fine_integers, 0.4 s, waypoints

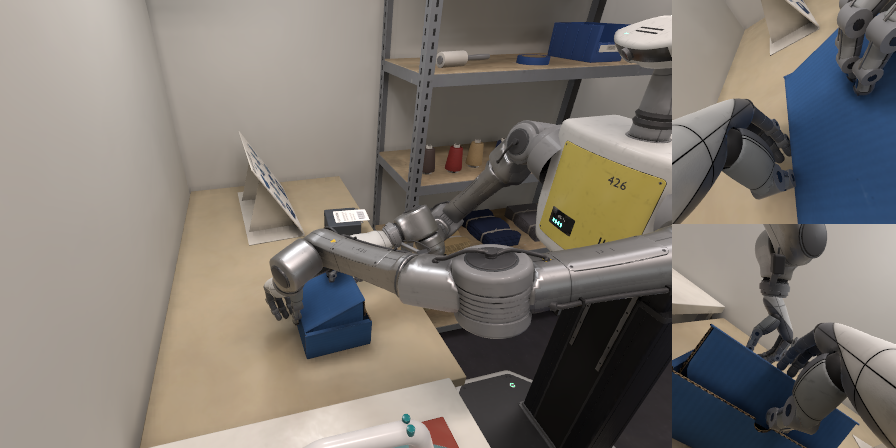R 583 -187 111, 52 2 -85, 85 4 52, 51, tips 13 17 134, 25 84 136, 6 84 135, -11 85 131. L 721 -142 64, -9 7 -99, -36 93 10, 18, tips 16 -33 134, 25 -67 135, 7 -67 135, -11 -67 131. Base. Camera 774 509 700, -21 -83 -51, -97 24 0
58319,-18718,11096,18658,19589,5520,5118,1304,1688,13411,2530,8442,13577,613,8411,13546,-1135,8467,13109,72075,-14231,6387,5635,-30101,-1268,1753,1571,-3337,13428,2480,-6710,13539,652,-6709,13507,-1144,-6730,13115,0,0,0

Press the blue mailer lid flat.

58466,-18105,10568,19285,20233,4571,3842,1402,2130,13366,2529,8374,13578,709,8411,13547,-1130,8416,13105,72050,-14258,6402,5661,-30107,-1268,1644,1574,-3450,13426,2494,-6757,13538,651,-6763,13466,-1212,-6787,13115,-2,1,4
